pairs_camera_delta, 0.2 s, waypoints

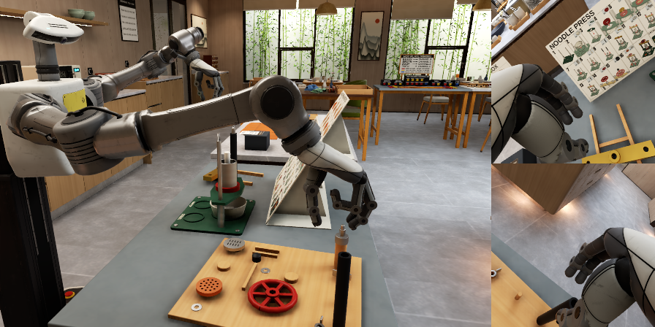R 155 95 627, 0 95 30, 100 2 -7, 44, tips 14 21 134, 26 81 135, 7 81 135, -11 43 71. L -144 -258 1400, 1 96 29, -98 -5 19, 28, tips 15 -29 134, 25 -73 135, 7 -73 135, -11 -43 71. Base. Camera 492, -1 -96 -29

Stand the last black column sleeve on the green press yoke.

R: position x=+11 y=+15 z=-38 rotation rx=-0.5 ry=+2.5 rz=+0.4 thumb thumb_x=+0 thumb_y=+0 thumb_z=+0 ring ring_x=+0 ring_y=+0 ring_z=+0 | L: position x=+0 y=+0 z=+0 rotation rx=-0.1 ry=+0.0 rz=+0.1 grip=-1 thumb thumb_x=+0 thumb_y=+1 thumb_z=+0 index index_x=+0 index_y=+0 index_z=+0 middle middle_x=+0 middle_y=-1 middle_z=+0 ring ring_x=+0 ring_y=+0 ring_z=+0 | base forward=+0 left=+0 turn_left=+0.0
